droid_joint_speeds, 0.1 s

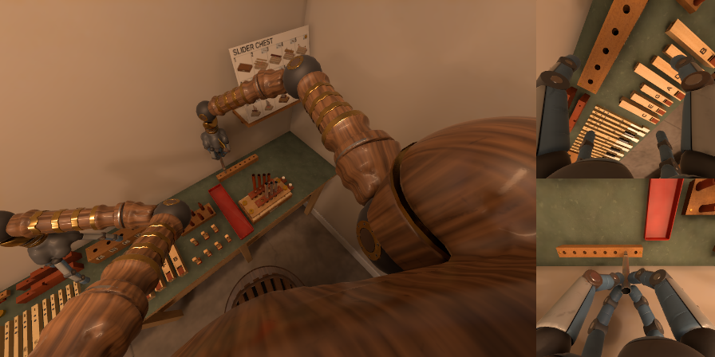R joints 17 92 -122 73 99 -57 -3, 806 -66 977, 8 2 -100, 53 84 6, 16, tips 0 -17 179, 19 0 179, 0 19 179, -18 0 179. L joints -22 50 84 108 -52 -105 12, 536 542 980, 0 0 -100, 0 -100 0, 195, tips 0 110 179, 110 0 179, 0 -110 179, -110 0 179. Torso joints 484. Base. Head -25 56. Camera 103 -29 1716, 50 -24 -83, -42 -91 0

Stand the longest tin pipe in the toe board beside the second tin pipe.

[0.00, 0.00, 0.00, 0.00, 0.00, 0.00, 0.00, 1.00, 0.000, 0.000, 0.000, -0.015, 0.000, 0.000, 0.000, 0.000, 0.000, 0.015, 0.000, 0.000, 0.00, 0.00, 0.00, 0.00, 0.00, 0.00, 0.00, 0.00, 0.000, 0.000, 0.000, 0.000, 0.000, 0.000, 0.000, 0.000, 0.000, 0.000, 0.000, 0.000, 0.000, 0.000, 0.000, 0.00, 0.00, 0.00]
